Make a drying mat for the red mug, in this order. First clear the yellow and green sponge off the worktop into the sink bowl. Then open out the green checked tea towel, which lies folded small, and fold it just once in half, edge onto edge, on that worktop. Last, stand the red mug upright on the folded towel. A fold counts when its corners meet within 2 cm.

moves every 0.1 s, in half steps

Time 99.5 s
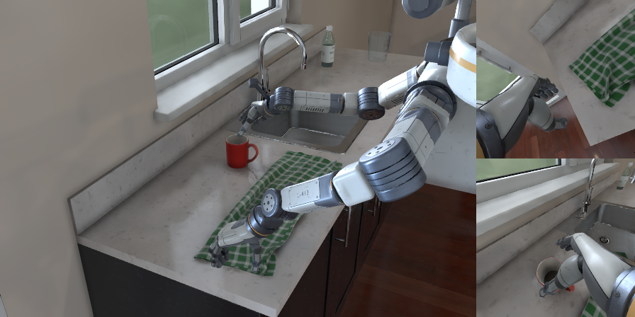C529 R494678622436577505507500600096t515488623i521606624m504606625r488607622l472604602e592647590 L490688464500600500587500451060t515491624i521416626m504416625r487415622l472413610e550601413

R484530501
R480544499
R482552498
R490554498
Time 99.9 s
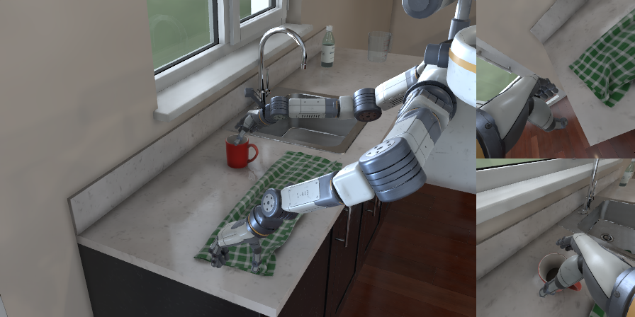C529 R491687622436577505507500600096t515488623i521606624m504606625r488607622l472604602e588647586 L490688464500600500587500451060t515491624i521416626m504416625r487415622l472413610e550601413

R499552499
R501546499
R500534500
R501518501
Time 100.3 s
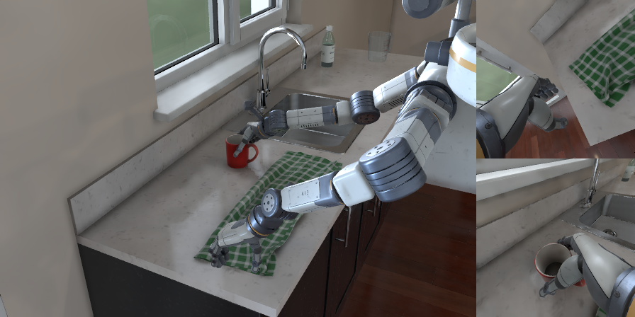C529 R490697622436576505507500600096t515488623i521606624m504606625r488607622l472604602e585647582 L490688464500600500587500451060t515491624i521416626m504416625r487415622l472413610e550601413

hold
hold
R500500500t500511502i500492502m500494500r500494500l500496502
Rt500517502i500485502m500488500r500488500l500491505
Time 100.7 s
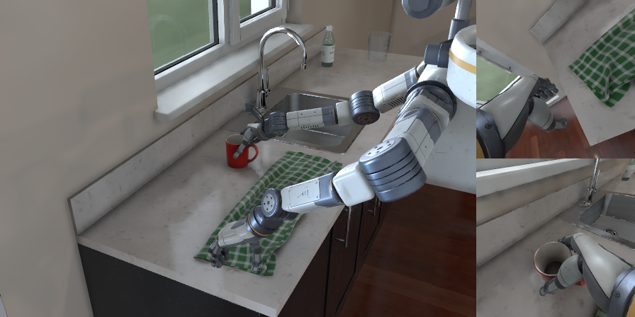C529 R490698622436577505507500600094t515493624i521601625m504603625r488603622l472602604e585647582 L490688464500600500587500451060t515491624i521416626m504416625r487415622l472413610e550601413

Rt500515501i500486501m500489500
Rt500510500i500490500m500489500r500490499l500494503
Rt500495500i500500499m500488500r500489500l501491503
Ri500505500m500488500r500489500l500490502
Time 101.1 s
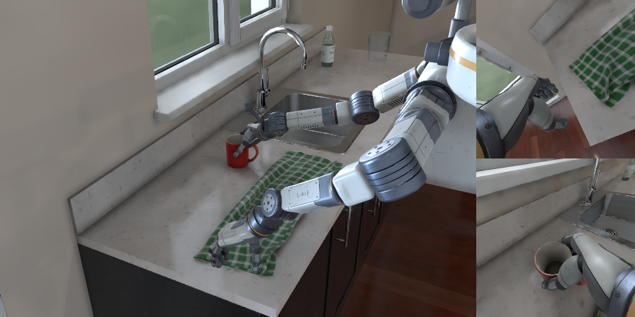C529 R490697622436577505507500600077t515499625i521591626m504590626r488588622l473591608e585647582 L490688464500600500587500451060t515491624i521416626m504416625r487415622l472413610e550601413

Rt500510500i500498500m500501500r500497500l500496501
Rt501530498i500489500m501502499
Rt502542495i499481500m501498499
Ri499482500m501490499r500493500
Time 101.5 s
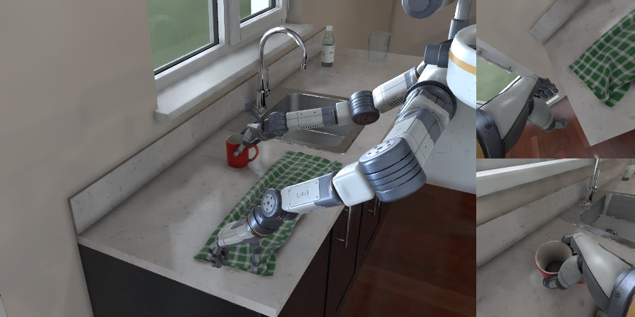C529 R490698622436577505507500600071t515507625i521592625m504593625r488590621l472589609e585647582 L490688464500600500587500451060t515491624i521416626m504416625r487415622l472413610e550601413

Ri499479500m500487499l500499501
hold
Rt502534494
Rt502535494m501489499
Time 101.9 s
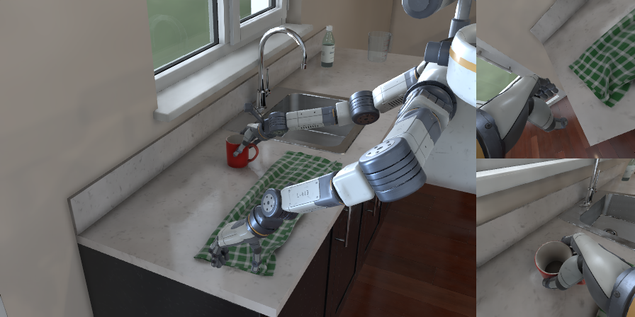C529 R490697622436577505507500600071t515505625i521590626m503592625r487587622l472588609e585647582 L490688464500600500587500451060t515491624i521416626m504416625r487415622l472413610e550601413

hold
hold
hold
R500482500
R500464500e509496519
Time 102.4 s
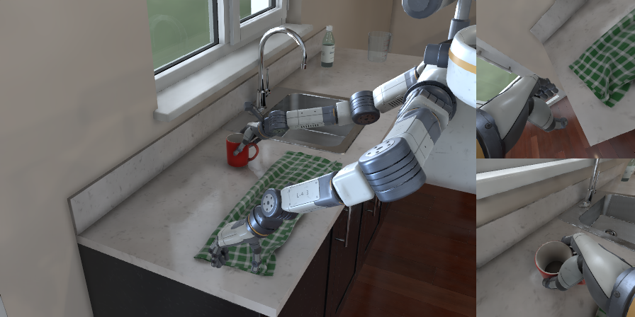C529 R490695622436577505507500600071t516505624i521590626m504592625r487587622l472588610e586647582 L490688464500600500587500451060t515491624i521416626m504416625r487415622l472413610e550601413

R500446500e512494525
R503436497
R511438479
R523448460
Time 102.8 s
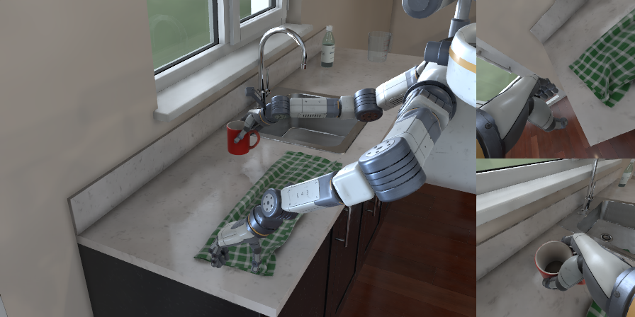C529 R492683619436577505507500600071t516505624i521590626m504592625r487587622l472588610e589647587 L490688464500600500587500451060t515491624i521416626m504416625r487415622l472413610e550601413

R538470441
R547488424
R552498415e539534492
R551498413e533530489
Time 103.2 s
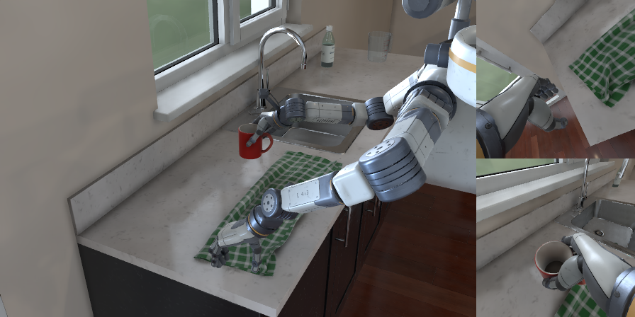C529 R503680602436577505507500600071t516505624i521590626m504592625r487587622l472588610e597654586 L490688464500600500587500451060t515491624i521416626m504416625r487415622l472413610e550601413

R554500413e531530483
R552500415t501536494i500481499e526528479
R552500412e522526474
R552498412e518524470
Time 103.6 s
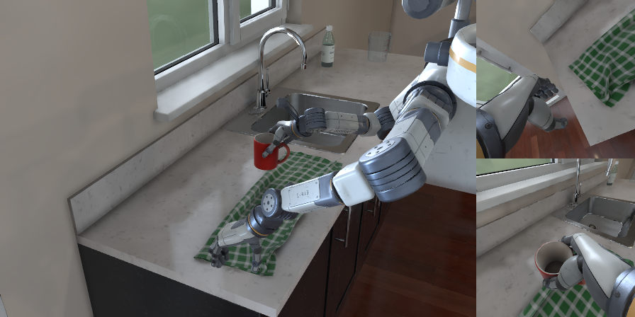C529 R514680584436577505507500600071t515505624i521590625m504592625r487588622l472588610e604660582 L490688464500600500587500451060t515491624i521416626m504416625r487415622l472413610e550601413

R551500413e517524468
R548504419e513522467
R538514432e516518470
R529528452e515514475
